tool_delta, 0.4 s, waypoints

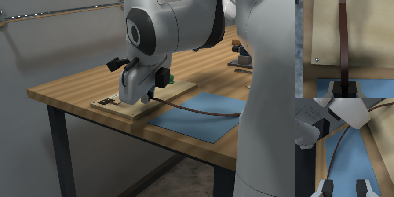R 138 189 899, -36 56 -75, -53 54 65, 30. L -12 287 768, -2 97 23, 49 -19 85, 7. Camera 341, -1 36 93, 100 4 0

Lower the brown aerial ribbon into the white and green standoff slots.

R502496515508507523500 L516505479480490493499
